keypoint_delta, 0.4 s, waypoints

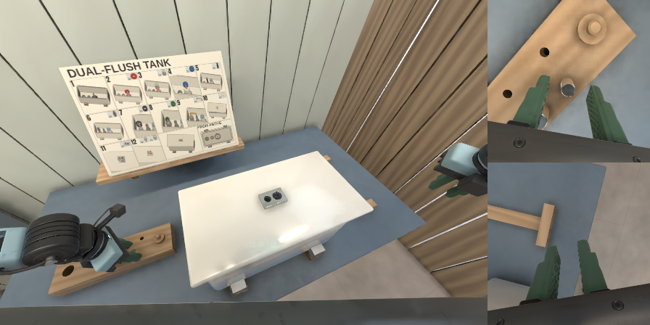R 469 334 228, 24 94 24, 73 -1 -69, 21. L -323 533 148, 15 97 17, 78 -1 -63, 42. Base. Head -1 47. Camera 617, 0 73 68, 100 0 0

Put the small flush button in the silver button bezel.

R500500500 L499506499470499527533498477 B500500500 E495500
